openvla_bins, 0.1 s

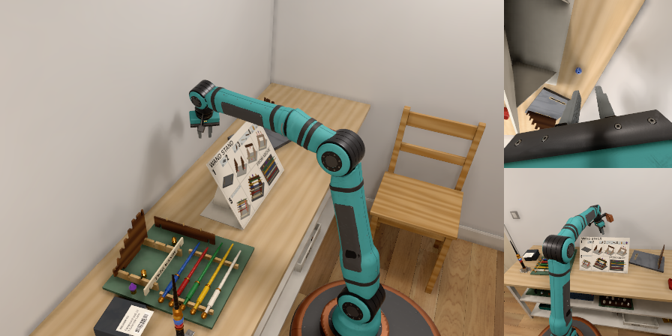R -187 -134 1820, -7 58 81, -99 9 -14, 28. Camera 2004, 2 -80 -60

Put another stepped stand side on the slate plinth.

119 139 115 127 133 132 64
